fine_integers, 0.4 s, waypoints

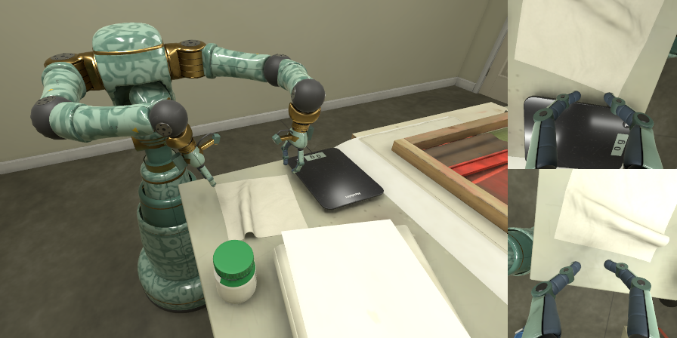R 453 108 935, -3 32 -95, 97 22 5, 24, tips 0 -17 97, 0 17 97. L 470 300 931, -1 -17 -98, -99 -13 3, 24, tips 0 17 96, 0 -17 97. Camera 949 43 1332, -75 26 -60, 35 94 -2
45324,10822,93513,-17997,-22719,-3454,2369,0,-1735,9657,0,1723,9696,47004,30002,93133,22545,-19806,1642,2354,0,1739,9649,0,-1705,9678

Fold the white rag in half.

47555,12862,90394,-20943,-19325,-4025,2417,0,-1756,9661,0,1755,9702,50360,29777,90393,18667,-23128,1965,2312,0,1752,9651,0,-1680,9707
